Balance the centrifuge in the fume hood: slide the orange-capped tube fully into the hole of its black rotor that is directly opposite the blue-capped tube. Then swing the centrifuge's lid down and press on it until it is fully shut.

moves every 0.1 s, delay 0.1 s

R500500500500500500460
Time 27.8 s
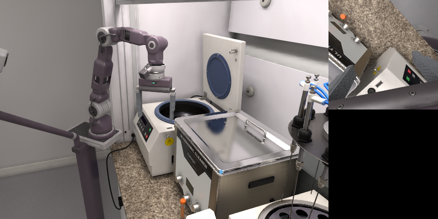C523 R494596446500600496403501522110e446527488

R497499497500501499460
R493498491501503498460
R489500483502506496460
R487502475504510495473
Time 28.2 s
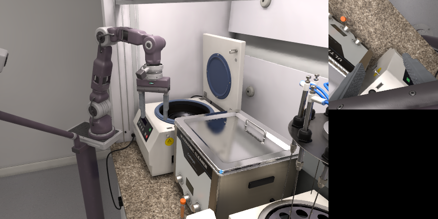C523 R492595444502600497403502525070e445527488

R492511469505514493500
R501522466506516491500
R511532468507517491500
R518537471508517492500
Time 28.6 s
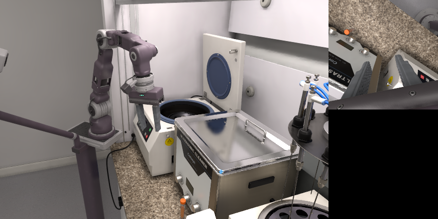C523 R490602431513599504411510545048e447529481

R522540473508516492500
R524541473508516492500
R524540474509516493500
R524540474510516493500
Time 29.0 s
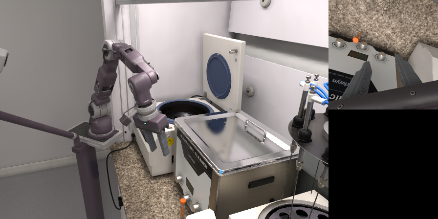C523 R500618419525596512426511566048e456536466

R524540473510516493500
R523540474510515493500
R521537477509514494500
R518530480508512495500
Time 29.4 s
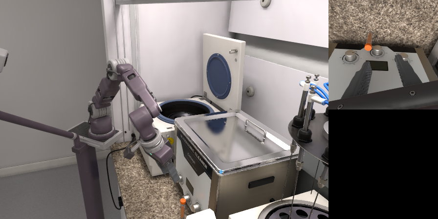C523 R509635408537591520443505582048e462550449

R515523485506509496500
R511516490505506497500
R506509495
hold
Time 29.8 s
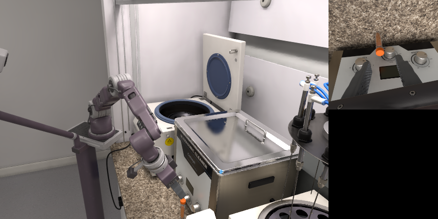C523 R515644402544587524453500588048e464561440

R501500500
hold
R500500500500500500491
R501503500500501500500
R502509501
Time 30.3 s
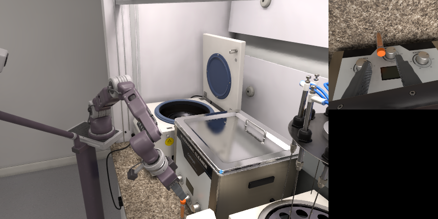C523 R515645402544587523453500588048e464562439

R504514501500501500500
R505517501500501500500
R505519501500502500500
R505519502
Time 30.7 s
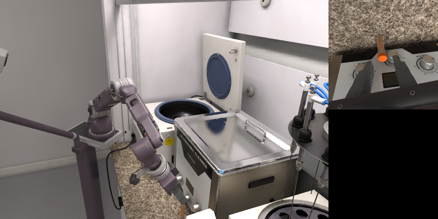C523 R517651403545587523455500589039e466565438

R504517501500501500500
R503514500499501500474
R502509500
R501505501500501500500
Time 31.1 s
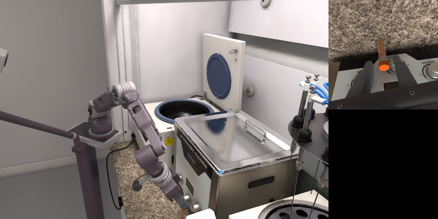C523 R518657403545587521456500590039e467568437

hold
R500500500
hold
hold
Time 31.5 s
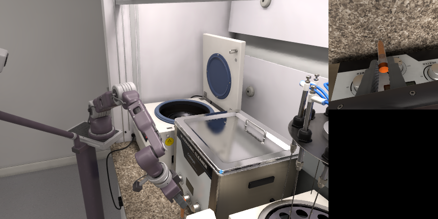C523 R519658403545587521457500590018e468568437

hold
hold
R499492500
R498483500
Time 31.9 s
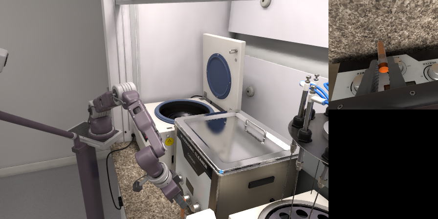C523 R518658403545587521457500590018e468568437

R496472501e498485509
R494464503500502500500
R492456508501504500500
R489451513501506501500
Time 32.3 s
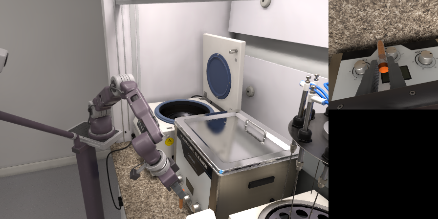C523 R516645404546587520459500591018e466562441

R487450518501508501500
R487452522502510501500
R487452525503511501500
R487453525502511501500
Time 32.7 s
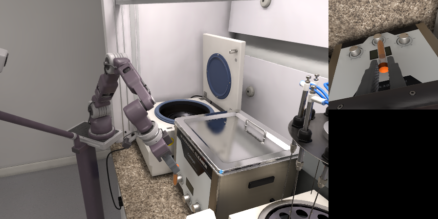C523 R511624412547587515472499596018e459546453

R488453526502510501500
R488454525502510501500
R488452526502511501500
R489453526503511501500
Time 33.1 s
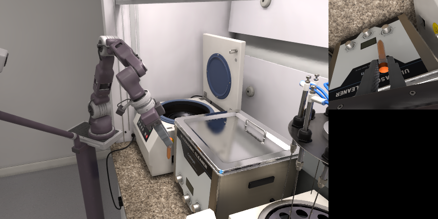C523 R505604422548587509487497599018e451533469

R491455529503512501500
R493460533504513502500
R497467540505514505500
R502476545506515507500
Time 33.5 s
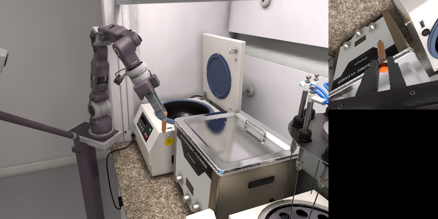C523 R501586435547588504506492599018e440527485

R507486548506516509500
R511496547506515510500
R515506547506514511500
R517512546506513511500
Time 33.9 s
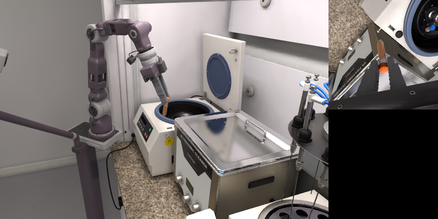C523 R504581455535594501530487595018e434525494

R518516546506513512500
R517517546505514512500
R517518545504514512500
R517520545504514512500
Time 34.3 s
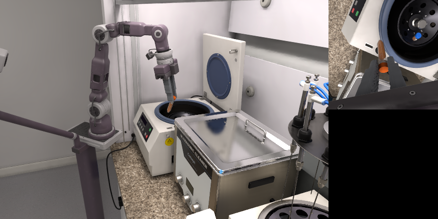C523 R511588475518598502550489586018e440525495

R517521544504514511500
R517522543504514511500
R515521538503513509500
R513519533503511507500
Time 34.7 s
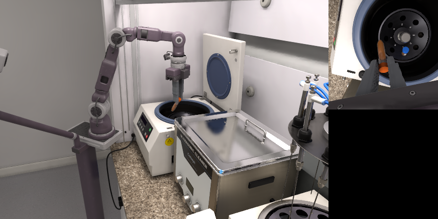C523 R518597493501600504568496573018e454529497

R509514524502508505500
R506508514501505503500
R503504507501503502500
hold
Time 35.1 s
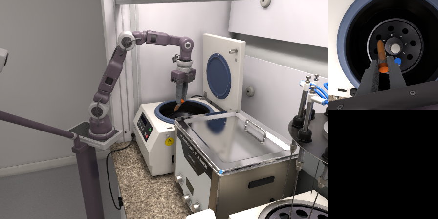C523 R521602502495600506575500566018e462532500

hold
hold
hold
R504505504
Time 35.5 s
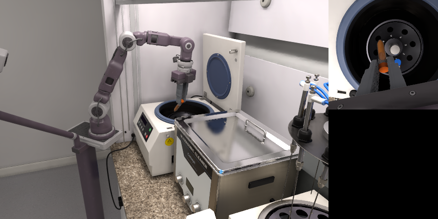C523 R521602503494600507576500565018e463533500

R507511508
R509518512
R510521514500499499500
R507519513
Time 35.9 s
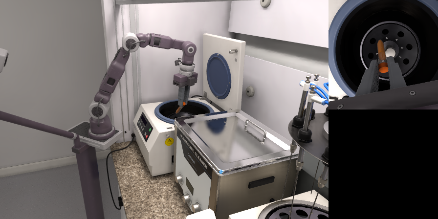C523 R524608506494600506575501566018e466534501

R502516510
R497513508
R495513507
R494513507
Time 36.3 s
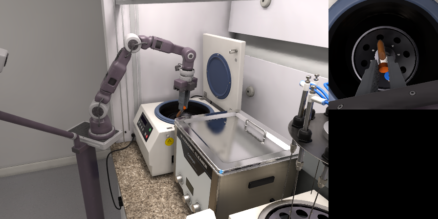C523 R525615511495600506575500566018e468535503

R494513507
R493514508
R493515509
R493516509
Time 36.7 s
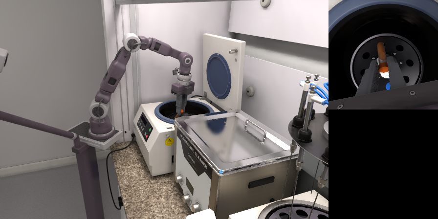C523 R522621514495600506575500566018e467535504

R493516508
R494513507
R496508505
R498504502
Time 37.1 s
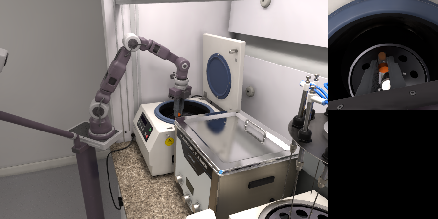C523 R519627517495600506575500566018e466535506

hold
hold
hold
R500500500500500500515
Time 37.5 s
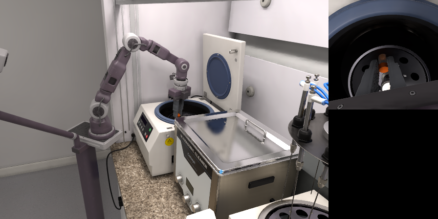C523 R519627517495600506575500566018e466535506

hold
hold
hold
R500496500
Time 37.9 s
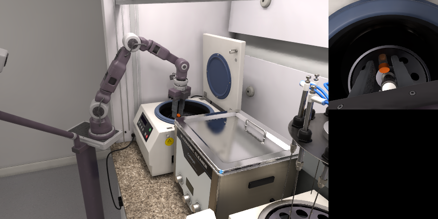C523 R519627517495600507575500566033e466535506

R500489500
R501479500
R501469500500501499500
R505461501501502496540
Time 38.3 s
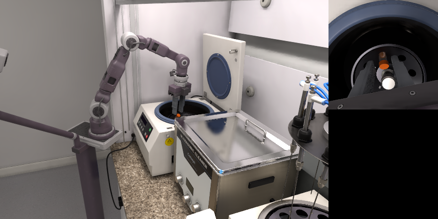C523 R519621517495600507575500566033e465534506

R511457501502503491540
R516456501504505487540
R519458501505506485540
R521460502506507484540
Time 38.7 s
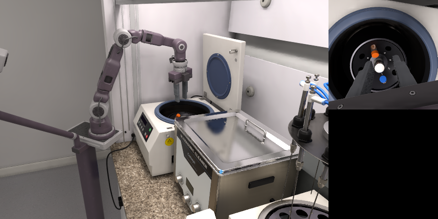C523 R524603518510599511578486562049e457530504

R522461502506507483540
R522460502506506483524
R521459502507506483500
R520459502507506483500
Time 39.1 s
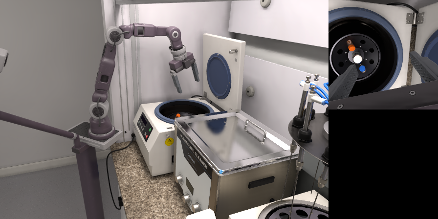C523 R533586519534592517577462552103e449528503

R519460501507506483500
R518460501508506483500
R517460501508505483500
R517459501508505483500
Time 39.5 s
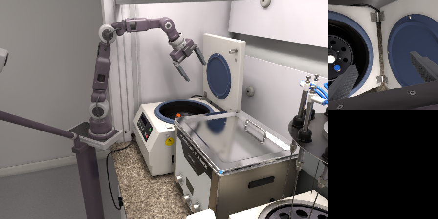C523 R541569520557579523569439540103e443526501

R516459501509505483500
R515459501509505484500
R515459501509504484500
R513462501509503485500
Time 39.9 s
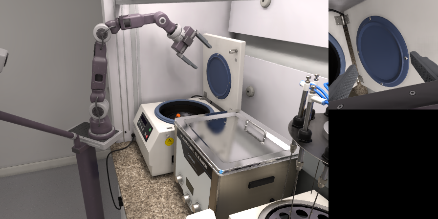C523 R548551520575560528555420526103e437525500

R511466501508503486500
R509475501506503490500
R506482501504502493500
R503490501502500495500
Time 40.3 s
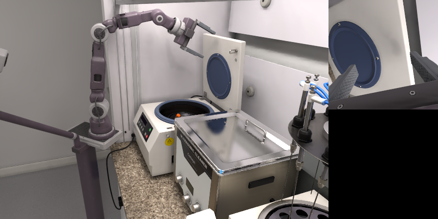C523 R552538520585544530541410515103e435525500

R501496500
hold
hold
hold
R505501502500500503500
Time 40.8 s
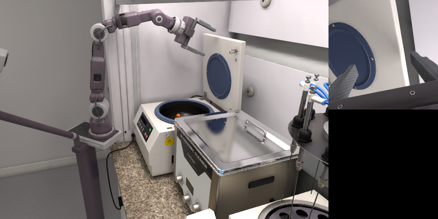C523 R552537520586540531538409514103e435525500

R511501504499500505500
R517502506497500508500
R521503507497500510500
R523505508497500509500
